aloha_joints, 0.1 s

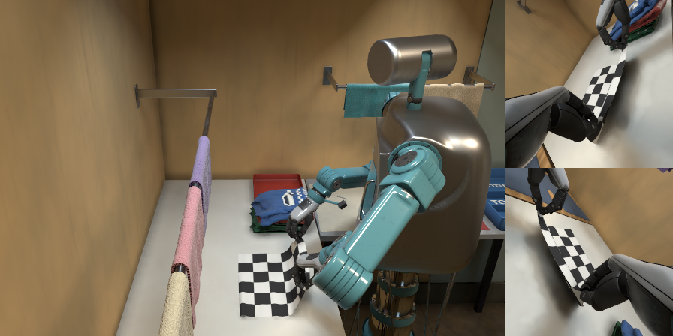R joints 2 26 -41 125 9 -65 11, 330 -71 90, 7 1 -100, 78 62 6, 0, tips 15 43 122, 21 54 125, 4 54 124. L joints 56 55 -117 136 -13 -68 89, 278 163 87, 8 1 -100, -92 38 -7, 0, tips 15 -45 122, 22 -54 125, 4 -54 124. Torso joints 393. Base. Camera 220 1208 986, 18 -88 -45, -98 -21 0
[0.982, 0.955, -2.039, 2.372, -0.224, -1.195, 1.552, 0.00, 0.015, -0.045, 0.122, 0.022, -0.054, 0.125, 0.004, -0.054, 0.124, 0.037, 0.447, -0.717, 2.176, 0.152, -1.142, 0.197, 0.00, 0.015, 0.043, 0.122, 0.021, 0.054, 0.125, 0.004, 0.054, 0.124, 0.393, 0.000, 0.000, 0.000]

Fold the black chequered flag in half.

[1.012, 0.972, -2.012, 2.378, -0.186, -1.192, 1.538, 0.00, 0.017, -0.057, 0.117, 0.020, -0.044, 0.120, 0.004, -0.051, 0.122, 0.072, 0.426, -0.711, 2.163, 0.156, -1.147, 0.194, 0.00, 0.018, 0.056, 0.117, 0.020, 0.044, 0.121, 0.004, 0.050, 0.122, 0.393, 0.000, 0.000, 0.000]
